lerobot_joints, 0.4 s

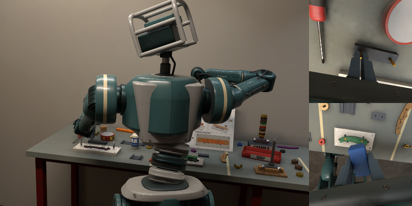R joints 114 63 -97 139 -72 91 -105, 292 -210 1027, 1 0 -100, 1 -100 0, 30. L joints 50 13 -16 59 21 -106 -13, 589 269 840, 1 0 -100, -34 -94 -1, 5. Torso joints 383. Base. Camera -1063 243 1388, 96 -18 -21, -18 -98 5
{"right_j1.pos": 114.5, "right_j2.pos": 62.9, "right_j3.pos": -97.2, "right_j4.pos": 138.9, "right_j5.pos": -72.4, "right_j6.pos": 91.1, "right_j7.pos": -105.0, "right_grip.pos": 27, "left_j1.pos": 50.4, "left_j2.pos": 13.3, "left_j3.pos": -15.8, "left_j4.pos": 59.3, "left_j5.pos": 21.2, "left_j6.pos": -106.3, "left_j7.pos": -13.5, "left_grip.pos": 4, "t1.pos": 382.8, "forward.pos": 0.0, "left.pos": 0.0, "turn_left.pos": 0.0}

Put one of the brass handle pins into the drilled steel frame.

{"right_j1.pos": 114.5, "right_j2.pos": 62.9, "right_j3.pos": -97.2, "right_j4.pos": 138.9, "right_j5.pos": -72.3, "right_j6.pos": 91.1, "right_j7.pos": -104.9, "right_grip.pos": 19, "left_j1.pos": 51.3, "left_j2.pos": 13.8, "left_j3.pos": -15.3, "left_j4.pos": 62.9, "left_j5.pos": 21.7, "left_j6.pos": -110.6, "left_j7.pos": -12.8, "left_grip.pos": 0, "t1.pos": 382.8, "forward.pos": 0.0, "left.pos": 0.0, "turn_left.pos": 0.0}
